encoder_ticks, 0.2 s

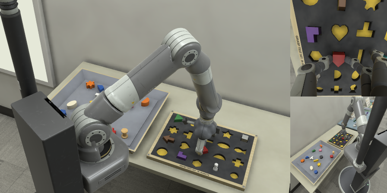R joints 20 47 11 108 -25 28 -30, 570 -100 845, 4 1 -100, 90 43 3, 34, tips 0 -29 176, 30 100 174, 0 28 178, -30 100 174. Torso joints 840. Base. Camera -369 -734 2042, 52 57 -64, 75 -66 2
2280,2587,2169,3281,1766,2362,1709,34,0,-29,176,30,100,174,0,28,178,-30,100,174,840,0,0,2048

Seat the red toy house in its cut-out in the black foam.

2279,2589,2169,3280,1766,2360,1710,19,0,-24,175,30,100,174,0,20,176,-30,101,173,840,0,0,2048
